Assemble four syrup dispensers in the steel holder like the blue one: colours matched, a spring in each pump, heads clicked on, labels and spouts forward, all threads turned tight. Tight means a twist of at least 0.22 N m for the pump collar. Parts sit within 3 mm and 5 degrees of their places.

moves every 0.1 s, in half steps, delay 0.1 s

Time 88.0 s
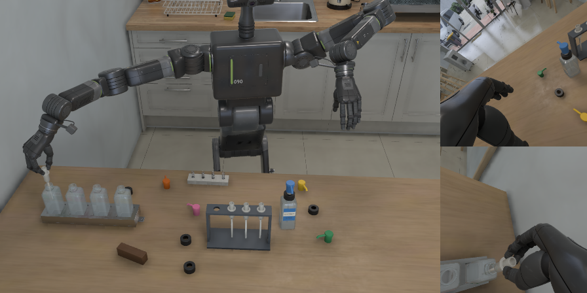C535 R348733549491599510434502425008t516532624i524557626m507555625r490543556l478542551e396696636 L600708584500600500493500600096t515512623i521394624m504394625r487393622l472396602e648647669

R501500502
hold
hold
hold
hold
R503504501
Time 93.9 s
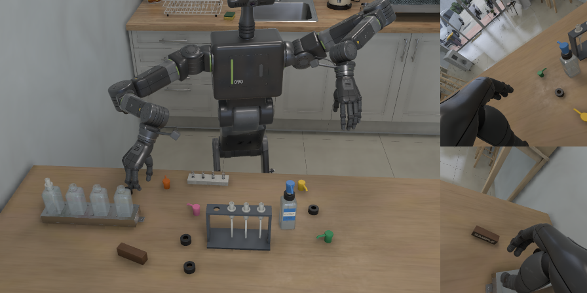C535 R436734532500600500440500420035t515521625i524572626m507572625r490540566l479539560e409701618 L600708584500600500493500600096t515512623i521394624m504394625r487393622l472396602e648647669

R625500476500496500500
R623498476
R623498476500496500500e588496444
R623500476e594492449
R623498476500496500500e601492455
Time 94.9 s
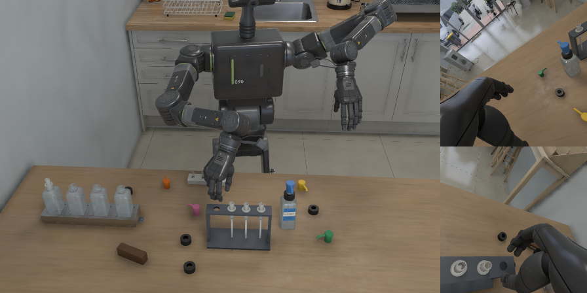C535 R500735519499600500445500417035t515521625i524572626m507572625r490540566l479539560e455700593 L601708583500600500493500600096t515512623i521394624m504394625r487393622l472396602e648647669

R515526499
hold
hold
hold
hold
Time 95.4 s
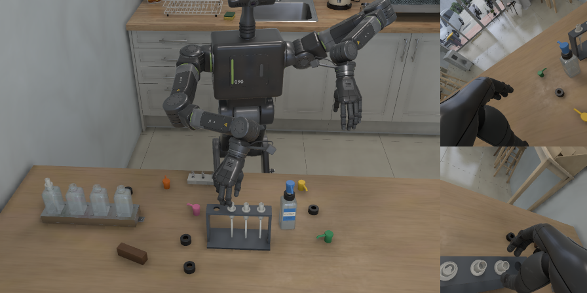C535 R505739518500600500445500416035t515521625i524572626m507572625r490540566l479539560e460702593 L600708583500600500493500600096t515512623i521394624m504394625r487393622l472396602e648646669

hold
hold
R492500503
hold
hold
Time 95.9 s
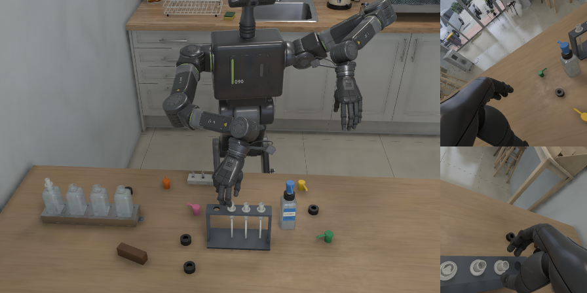C535 R505740518500600500445500416035t515521625i524572626m507572625r490540566l479539560e460702593 L600708583500600500493500600096t515512623i521394624m504394625r487393622l472396602e648647669

hold
R497498503
hold
R497502503t500506500i499493500m500495500
R497510503
R499518503t500506500i500493500m500495500
R499524503t500506500i500493500m500495500
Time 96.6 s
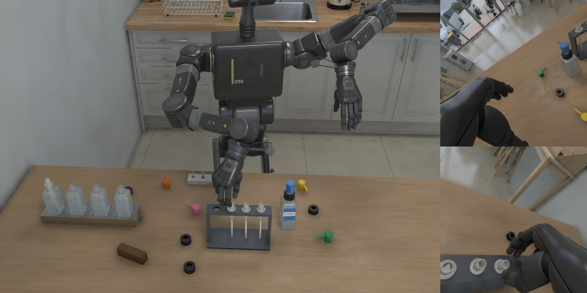C535 R504741518500600500445500416025t515526625i523566626m507568625r490540566l479539560e459703593 L600708584500600500493500600096t515512623i521394624m504394625r487393622l472396602e648647669

R499522503t500505500i500493500m500495500
R496518501t500505500i500493500m500495500
R496510501t500506500i500492500m500495500
Rt500506500i500492499m500495500
Rt500500499i500498499m500494500
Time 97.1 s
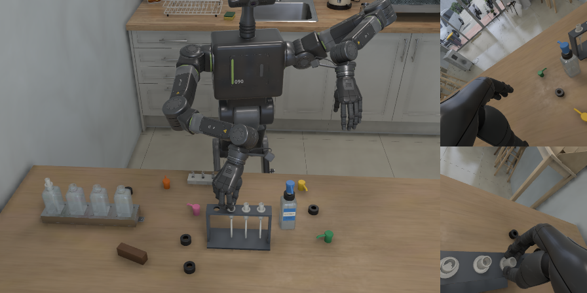C535 R505746518500600500445500416010t515533625i525556627m507560626r490540566l479539560e459706593 L600708584500600500493500600096t515512623i521394624m504394625r487393622l472396602e648647669

Rm500494500
Rt501508498i499494498m499499499
Rt501513497i498491498m499498498r500501498l500500498
Ri498493498m499499498r500500497l501500497
R499484503t501510498r500500497
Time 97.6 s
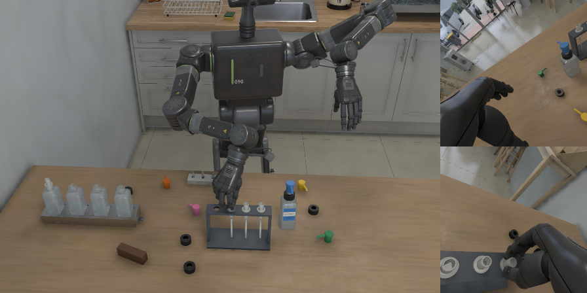C535 R505746518500600500445500416008t515533625i525555626m506558625r490541565l478539559e459706593 L600708583500600500493500600096t515512623i521394624m504394625r487393622l472396602e648646669

R498460501i498493498m500497499r500500497l501501497
R498430501r500500497e502458493
R496410501
R497398503t502510497m500496498r500501498l500501498
R499398503
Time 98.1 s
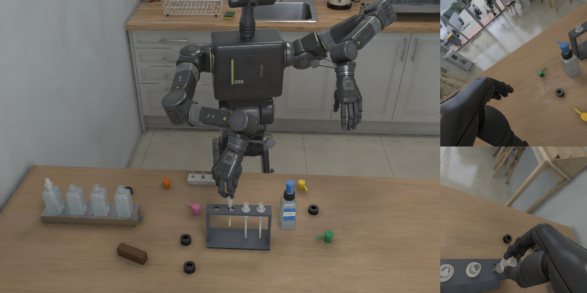C535 R504731518500600500445500416008t514533625i525555627m506558626r490540561l479540555e459699592 L600708583500600500493500600096t515512623i521394624m504394625r487393622l472396602e648647669

R497400503
R492406503r499501498l500500499
R479424506
R457446511
R428468518e436492511
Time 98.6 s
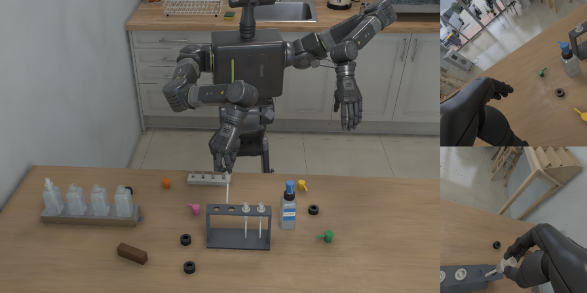C535 R501707519500600500445500416008t514533625i525555627m506558625r490542558l478541553e459686592 L601708583500600500493500600096t515512623i521394624m504394625r487393622l472396602e648647669

R400484524e412502515
R384494525e400510524
R378498527e401514532
R377498530e400514541
R373496531
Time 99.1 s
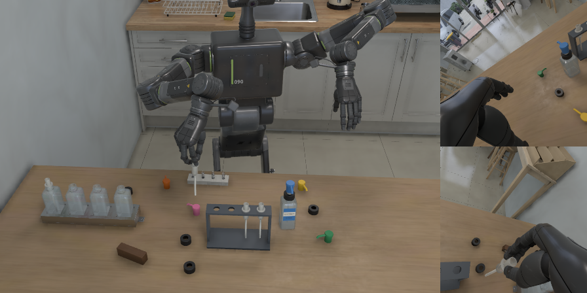C535 R474705525500600500445500416008t514533625i525555627m506558625r490542558l478541553e439687597 L600708583500600500493500600096t515512623i521394624m504394625r487393622l472396602e648647669

R374498529
R374496529
R376496528
R374496529e429504562
R375496531t503509498m500497499e434502564
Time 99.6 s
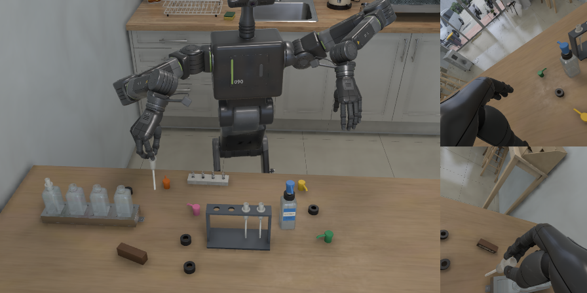C535 R441705532500600500445500416008t514533625i525555627m506558625r490542558l478541553e416691611 L600708583500600500493500600096t515512623i521394624m504394625r487393622l472396602e648647669

R375496531e440498564
R375496531
R377494530
R374496529t502511497i498492497
R376498528m500496498
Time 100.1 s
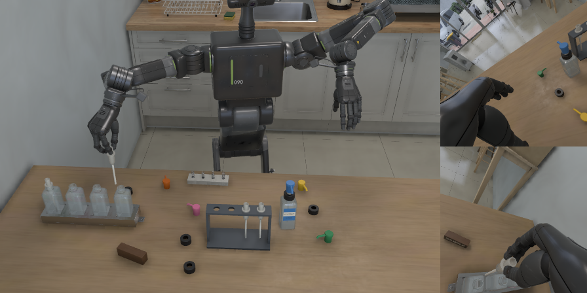C535 R407705540500600500445500416008t515533625i525555627m506558625r490542558l478541553e401691627 L600708584500600500493500600096t515512623i521394624m504394625r487393622l472396602e648647669

R376496528t502512497i498491497r500501499l500501499
R379496529
R391498527r500501498l500501499
R410502522l500500499e489494523
R439512514e492496518
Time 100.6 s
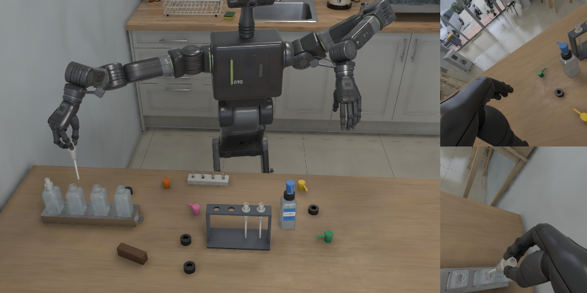C535 R375705547501600500445501416008t514533625i525554627m507558625r490543557l478542552e395690637 L600708584500600500493500600096t515512623i521394624m504394625r487393622l472396602e648647669

R463524509
R484526504
hold
hold
hold
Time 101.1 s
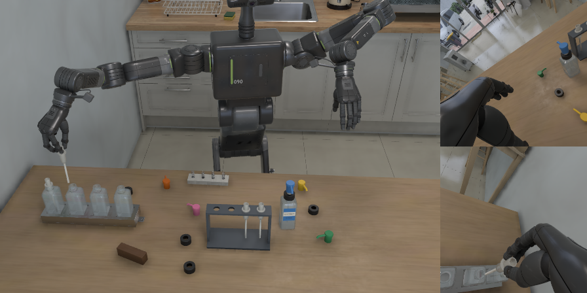C535 R367709548500600500445500416008t514533625i525554627m507558625r490543556l478542551e394691640 L600708584500600500493500600096t515512623i521394624m504394625r487393622l472396602e648647669

hold
hold
R506498500
R508496499t504512497
hold
hold
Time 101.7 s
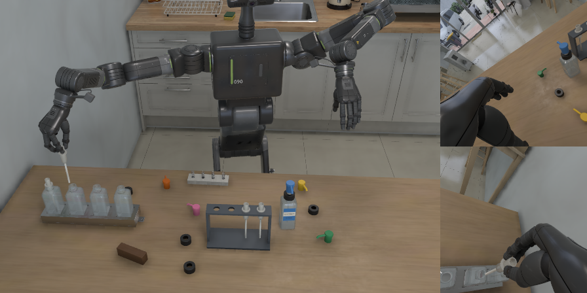C535 R368709548500600500445500416008t515533625i525554627m507558625r490543556l478542551e394691640 L600708584500600500493500600096t515512623i521394624m504394625r487393622l472396602e648647669

hold
R501508502497498492500
R501522502493498488500
R499542503
R501558502499500496500
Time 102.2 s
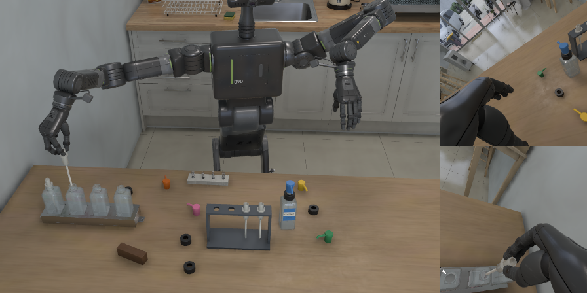C535 R368713548505600497446501416008t515533625i525555627m506558625r490543556l478542551e393691642 L600708584500600500493500600096t515512623i521394624m504394625r487393622l472396602e648647669

R502568499503500497500
R501568497506502494500
R498556494510500488500
R495544493514500484500
R496528495510500488500t501512496
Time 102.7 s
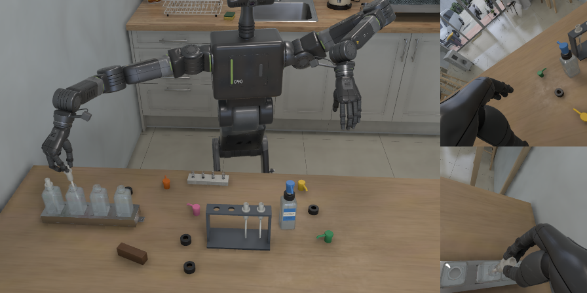C535 R368730548513599503446510416008t516533625i525555627m506558625r490543556l478542551e393695642 L600708584500600500493500600096t515512623i521394624m504394625r487393622l472396602e648647669

R499518498505500492500
R501506502503500497500
R501500502
hold
hold
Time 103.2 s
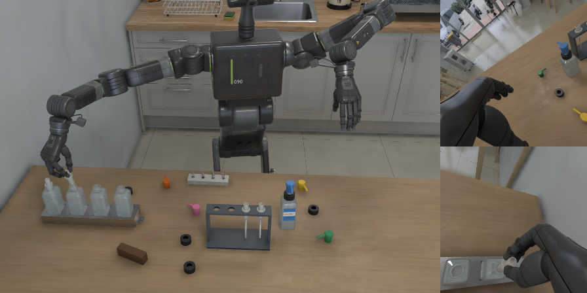C535 R367734547518598508447516417007t515534625i525554627m506558625r490543556l478542551e395696637 L600708584500600500493500600096t515512623i521394624m504394625r487393622l472396602e648647669

R503504501
R503512503
R503512503
R501508502
R497504499
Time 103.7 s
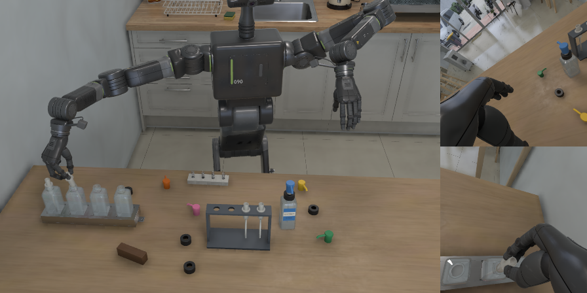C535 R367736547518598508447516417007t515534625i525554627m506558625r490543556l478542551e395697638 L600708584500600500493500600096t515512623i521394624m504394625r487393622l472396602e648647669

R496502495498500501500
R502502499493500509500
R508508505488500515500
R510514511488500515500
R512518510490500512500t503511497i497491496
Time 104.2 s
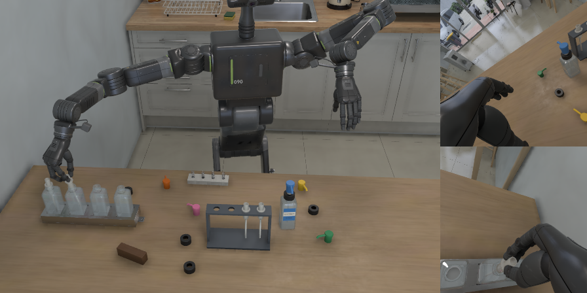C535 R367739547511599502446508416007t515534625i525554627m506558625r490543556l478542551e393698642 L600708583500600500493500600096t515512623i521394624m504394625r487393622l472396602e648647669

R512520509492500507500
R508518505
R504514501498500501500
R502510499
hold
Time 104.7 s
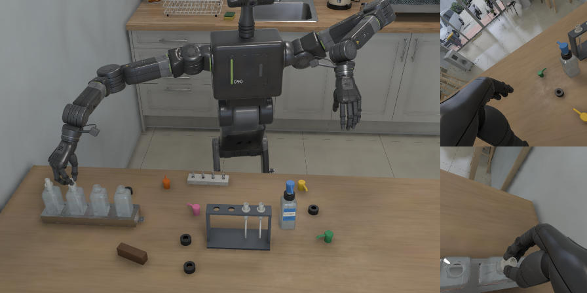C535 R368744548507600497446501416007t515534625i525554626m506558625r490543556l478542551e391698648 L600708584500600500493500600096t515512623i521394624m504394625r487393622l472396602e648647669

hold
hold
R501498502501500502500t501506499i498496499m500498499
Rt499500500i500499500m500499500
R503496501t500499500i500501500m500501500
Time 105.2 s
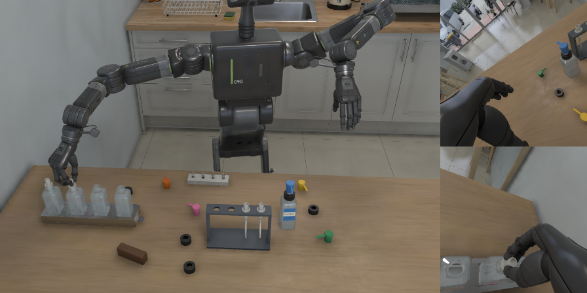C535 R368744548506600497446501416008t515533625i525555626m506558625r490543556l478542551e391698648 L600708584500600500493500600096t515512623i521394624m504394625r487393622l472396602e648647669

Rt500499500i500501500m500502500
Rt501499500i500502500m500503500
Rt501498500i500503500m500503500
Rt501493499i501512498m500509499r500499502l501498502
Rt500489499i499516499m500513500r500498506l501498503
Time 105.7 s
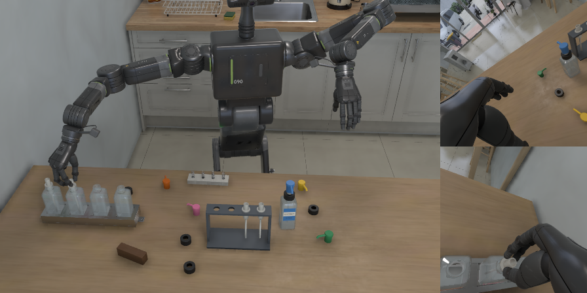C535 R368744548506600498446501416014t515530625i525558626m506562625r490543556l478541551e391698648 L600708584500600500493500600096t515512623i521394624m504394625r487393622l472396602e648647669

Rt500492499i499513499m500509500r500499505l501498505
Rl500499504
Ri499501500r500500502
Rm500499500r500500502l501500502
Rr500500502l501500502
R502496499r500500502
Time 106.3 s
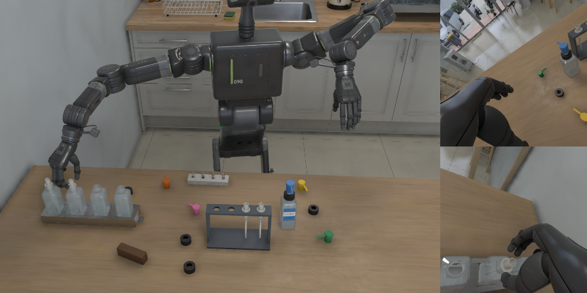C535 R368744548506600498446501416035t515521624i524572625m507572625r490541563l479539557e391698648 L600708584500600500493500600096t515512623i521394624m504394625r487393622l472396602e648647669

R502482499r500500502l500500502
R504462501
R516450498r500499501
R536446493r500499501
R562458488500498500500
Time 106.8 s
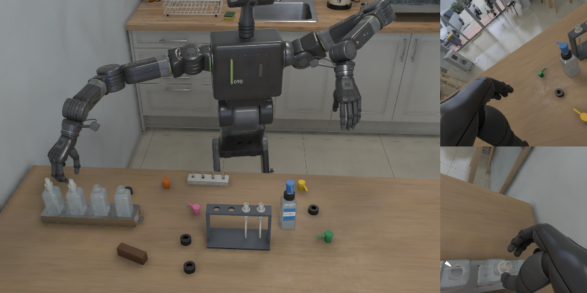C535 R370737548506600498446501416035t515521624i524572625m506572625r490541565l478539560e391697648 L600708584500600500493500600096t515512623i521394624m504394625r487393622l472396602e648647669

R586478484e504498488
R605496479501496502500e507498478
R620500473
R626500473501496502500
R626500473
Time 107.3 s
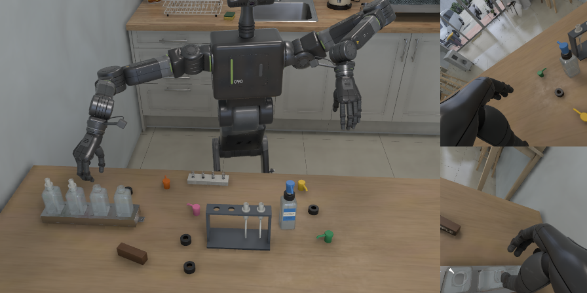C535 R396733542505600498448501415035t515521624i524572625m506572625r490540566l478539560e393697643 L600708584500600500493500600096t515512623i521394624m504394625r487393622l472396602e648647669

R629500474501496502500
R629500474
R629500474503496501500
R625500474503496501500e549508431
R625500474501496502500e556506431
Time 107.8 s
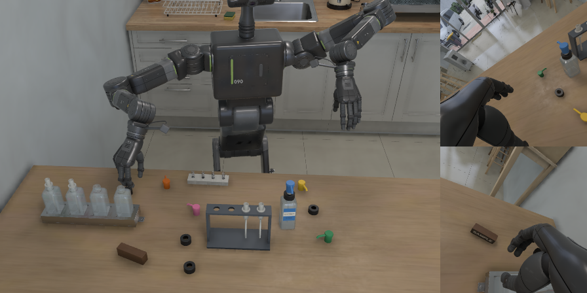C535 R430733535503600499451501413035t515521624i524572625m506572625r490540566l478539560e401701628 L600708584500600500493500600096t515512623i521394624m504394625r487393622l472396602e648646669

R627500475e561506433
R625500476500496500500
R627500475501496502500
R625500476501496502500
R627500475
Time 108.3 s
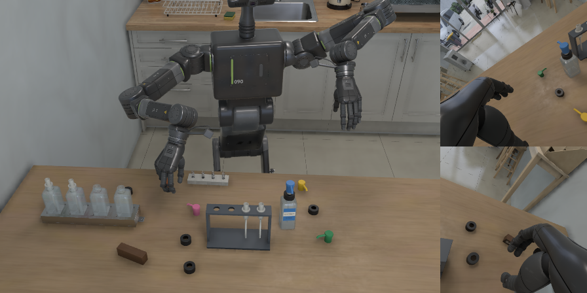C535 R464734528502600500453500412035t515521624i524572625m506572625r490540566l478539560e419703609 L600708583500600500493500600096t515512623i521394624m504394625r487393622l472396602e648646669

R625500476500496500500e595494446
R623500476501496502500e600488453
R623498476499496503500e606488459
R625500476e616490467
R610502479500496500500e606490476
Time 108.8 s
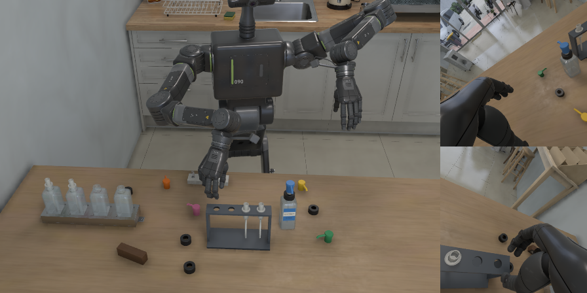C535 R501735520500600500456500410035t515521624i524572625m506572625r490540566l478539560e452701594 L600708583500600500493500600096t515512623i521394624m504394625r487393622l472396602e648647669

R592504484
R560512489498498501500
R534524494
R514526497
hold
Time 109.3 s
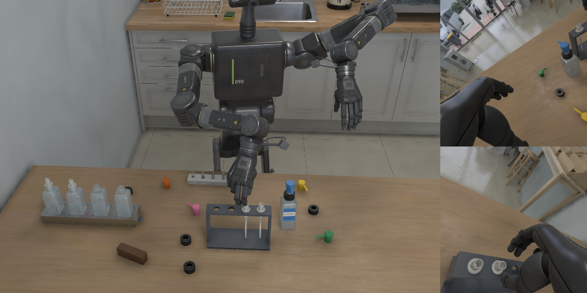C535 R516739517499600500458500409035t515521624i524572625m506572625r490540566l478539560e467701592 L601708584500600500493500600096t515512623i521394624m504394625r487393622l472396602e648646669

hold
hold
hold
hold
R495498504
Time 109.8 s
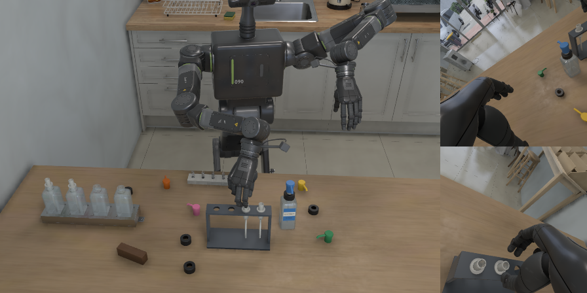C535 R517740517500600500458500409035t515521624i524572625m506572625r490540566l478539560e467702592 L601708584500600500493500600096t515512623i521394624m504394625r487393622l472396602e648646669

R493500505
R492500503
hold
hold
hold
R499506503t500504500i500495500m500495500
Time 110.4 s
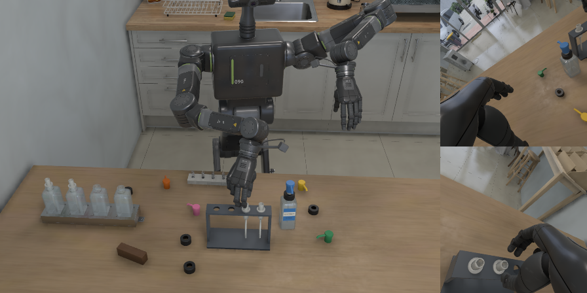C535 R516740517500600500458500409035t515521624i524572625m506572625r490540566l478539560e466702592 L600708583500600500493500600096t515512623i521394624m504394625r487393622l472396602e648646669

R499514503
R499522503t500504500i500495500m500495500
R497522503t500504500i500495500m500495500
R497520503i500495500m500495500
R496516501t500503500i500495500m500495500
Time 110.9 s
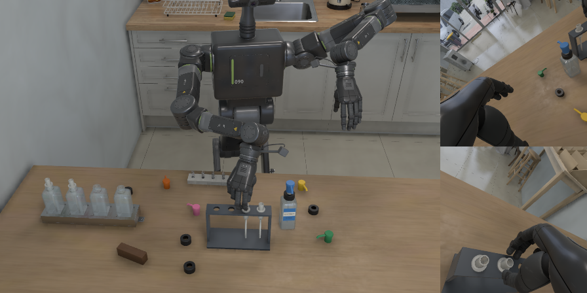C535 R516745517500600500458500409023t515527624i524565625m506565625r490540566l478539560e467705593 L600708583500600500493500600096t515512623i521394624m504394625r487393622l472396602e648646669

Rt500504500i500495500m500495500
R499500503t500504500i500495500m500495500
Rt500504500i500495500m500495500
Rt500504500i500495500m500495500
Rt500499500i500499500m500495500
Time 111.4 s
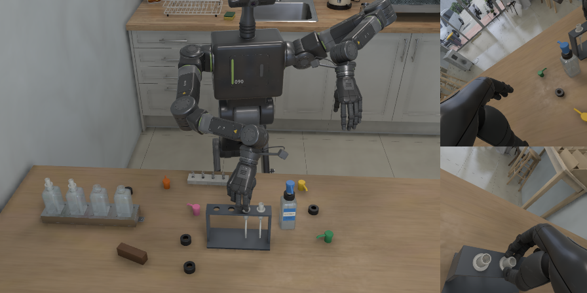C535 R516747517500600500458500409012t515531624i524558626m506557625r490540566l478539560e466706593 L600708584500600500493500600096t515512623i521394624m504394625r487393622l472396602e648646669

Rm500497500
Rt501506499i499497499m500499499
Rt501511497i499495498m500499498r500500497l501500498
Rt500508498i499496499m500500499
Rm499498499r500500497l501500497
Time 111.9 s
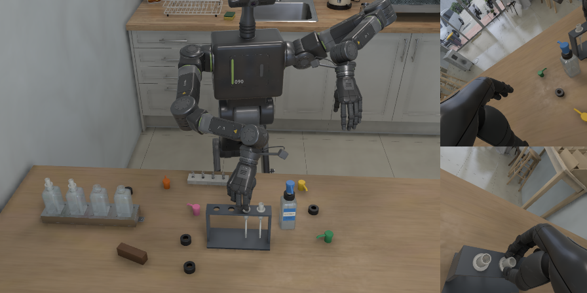C535 R516747517500600500458500409009t515532624i524557626m507556625r490540564l479539558e466706593 L600708583500600500493500600096t515512623i521394624m504394625r487393622l472396602e648646669

Ri499495499r500500497l501500497
Rt501506499
Ri499495498m500497499r500500497l500501498
R498494501t502507499r500501498
R498472501r500501498l500501498
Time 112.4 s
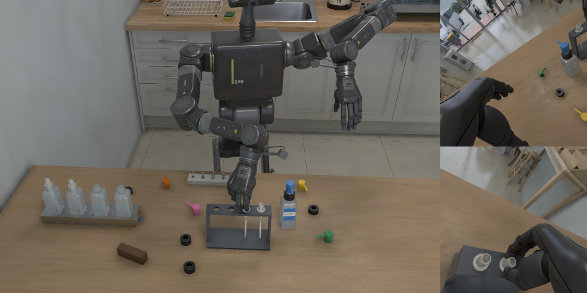C535 R516747517500600500458500409009t514531624i524557626m506555625r490540560l479539555e466706593 L600708584500600500493500600096t515512623i521394624m504394625r487393622l472396602e648646669

R499442503t502508498r500501498
R497416503e502452493
R497402503r500501499l500501499
R497394503t501508498i499494498r499501499
R499396503l500501499
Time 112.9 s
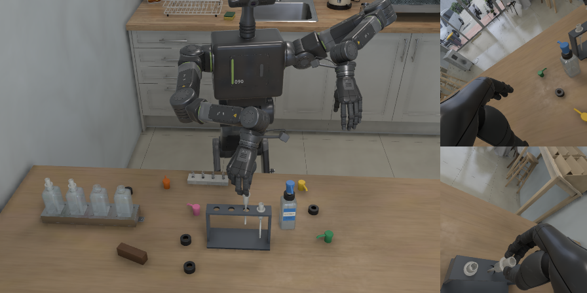C535 R516725517500600500458500409009t515532624i524557626m506555625r490542558l478541553e467694592 L600708584500600500493500600096t515512623i521394624m504394625r487393622l472396602e648646669

R492404503r500501499
R482414504r500501499
R461440510l500500499
R435460515e442486504
R406482522t501509497r500500499e415500505
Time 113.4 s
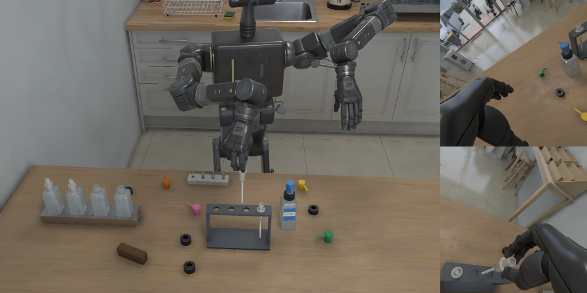C535 R511707518500600500458499409009t515532624i524557626m506555625r490543557l478541552e467686592 L601708584500600500493500600096t515512623i521394624m504394625r487393622l472396602e648646669

R387492528e393510516
R375498531
R371496532
R371496532
R373496531
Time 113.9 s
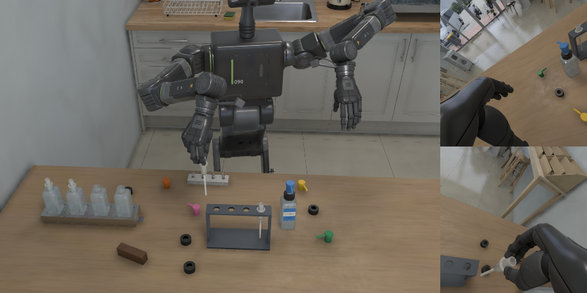C535 R480705525500600499458499409009t514532624i524557626m506555625r490543556l478541551e439688597 L600708584500600500493500600096t515512623i521394624m504394625r487393622l472396602e648647669

R371498532
R371496532e409506561
R371496532
R371496532
R373498531
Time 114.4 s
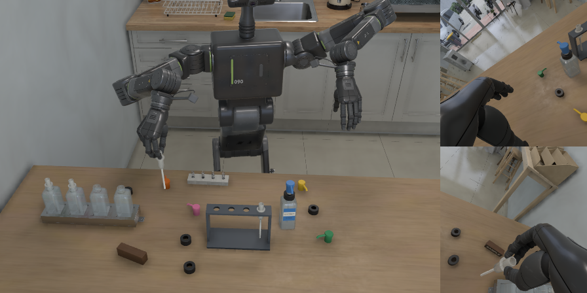C535 R446705533500600499458499409009t514532624i524557626m506555625r490543556l478541551e415691612 L600708583500600500493500600096t515512623i521394624m504394625r487393622l472396602e648647669

R373496531
R373494531t502508498i498493498m500497498r500501499l500501500
R373496531
R375498531e460490559
R379496531
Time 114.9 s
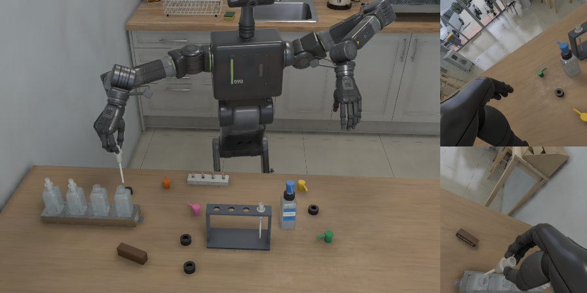C535 R412705541500600500458500409009t515532624i524557626m506555625r490543556l478542551e400693629 L600708584500600500493500600096t515512623i521394624m504394625r487393622l472396602e648647669

R395498527
R422504520
R449520512
R473528508
R491520503
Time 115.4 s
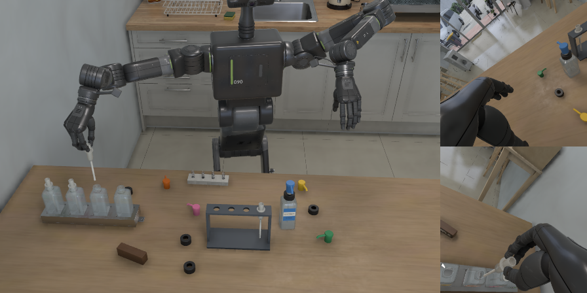C535 R389709547500600500458500409009t515532624i524557626m506555625r490543556l478542551e393692641 L600708584500600500493500600096t515512623i521394624m504394625r487393622l472396602e648647669

hold
hold
hold
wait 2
R506496500
hold
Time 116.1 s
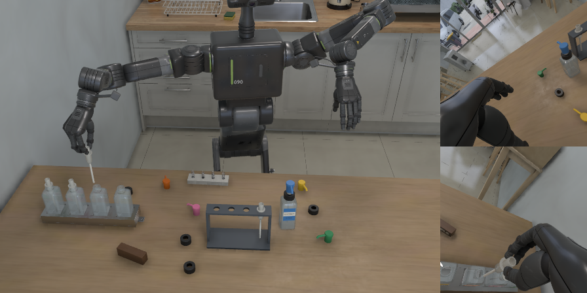C535 R388710547500600500458500409009t515532624i524557626m506555625r490543556l478542551e393692641 L600708584500600500493500600096t515512623i521394624m504394625r487393622l472396602e648647669

hold
R502500499m500498500
R503508501494500496500
R504520505490500491500
R502540506
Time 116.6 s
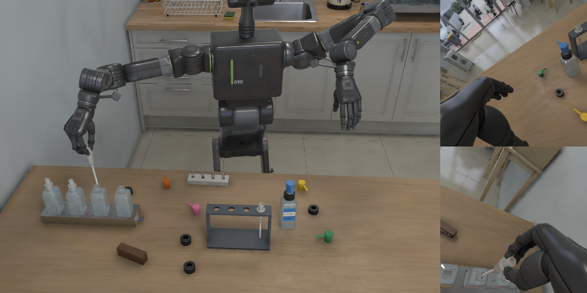C535 R389712547503600496458498409009t515532624i524557626m506555626r490543556l478542551e392693644 L600708584500600500493500600096t515512623i521394624m504394625r487393622l472396602e648647669

R501560504
R501574502503500497500
R501600497510498492500t501508498i499495498m500497499
R494620489519498487500
R490510484503500501500
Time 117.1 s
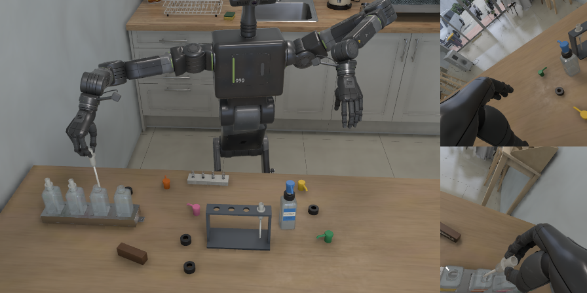C535 R390714548507599491458495409008t513532623i524556625m506554623r490543556l478542551e391694647 L602708586499600499493501600096t515512623i521394624m504394625r487393622l472396602e648647669

R489508487
hold
hold
hold
R508508505
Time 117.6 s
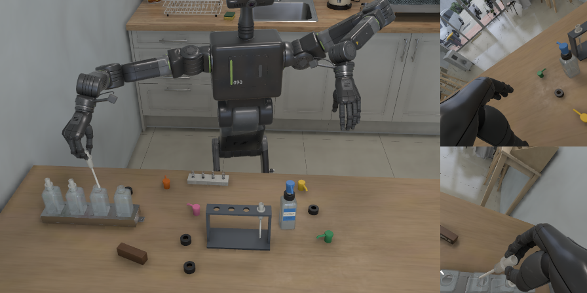C535 R388714546506599491458495410007t513533623i524558626m506554624r490543556l478542551e391694646 L600708583500600500493500600096t515512623i521394624m504394625r487393622l472396602e648647669

R504506499
R499504496
hold
R499500498
hold
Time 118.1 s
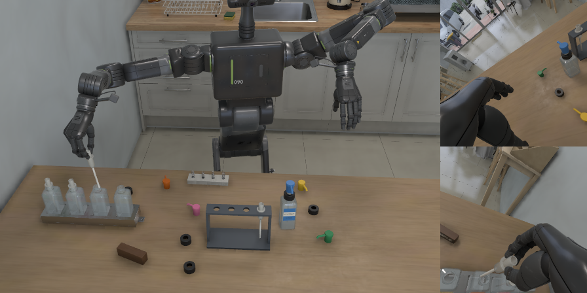C535 R389714546505599491458495409008t513533624i524557626m506553624r490543556l478542551e391694647 L600708584500600500493500600096t515512623i521394624m504394625r487393622l472396602e648647669

R503494501503500501500
R504480501511500507500
R506466500517500511500t501507499i499495499m500499500
R506472500512500509500t501506499r500499501l501499501
Ri499495499r500499502
